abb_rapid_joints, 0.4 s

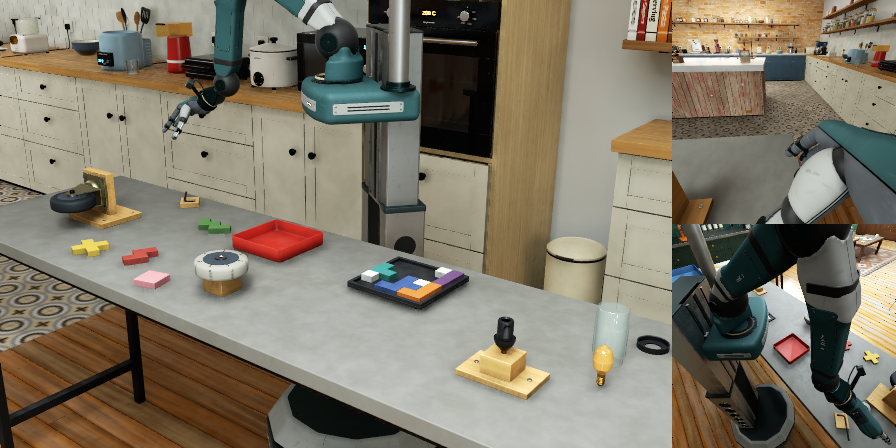R joints 35 45 129 -46 55, 509 -272 1065, 62 16 -76, 25 -97 0, 66, tips 15 -9 124, 15 101 125, 6 43 74. Torso joints 864. Base. Camera 500 2062 1561, -19 -92 -33, -98 21 -1
MoveAbsJ [35.1,44.6,128.7,-45.6,54.5], vmax, fine, tool0;
g_MoveTo 66.2;
Set_thumb [15.4,-9.1,123.7];
Set_index [15.3,100.7,125.3];
Set_middle [6.2,43.5,73.8];
Set_torso [863.7];
Set_base [0.0,0.0,0.0];

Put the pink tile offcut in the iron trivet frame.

MoveAbsJ [35.1,44.5,128.8,-45.7,54.6], vmax, fine, tool0;
g_MoveTo 66.4;
Set_index [15.3,103.0,124.5];
Set_middle [6.2,43.5,73.9];
Set_base [0.0,0.0,14.0];
